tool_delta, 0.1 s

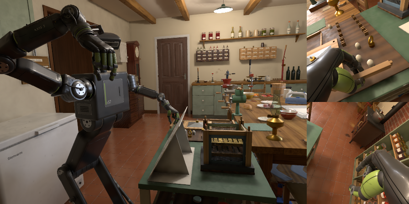R -159 26 681, 0 100 0, 87 0 -49, 22, tips 15 21 124, 15 72 125, 6 43 74, -10 40 66, -21 39 60. L 130 427 1514, -8 95 -29, -96 0 28, 10, tips 15 -34 124, 23 -59 125, 7 -59 125, -10 -42 57, -21 -41 51. Base. Camera 514, -1 17 99, 100 4 0

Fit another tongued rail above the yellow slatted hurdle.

R500500500500500500499t500500500i500500500m500500500r500500500l500500500 L522492445500500500490t500493498i500503499m499504499r500500500l500500500 B500500500
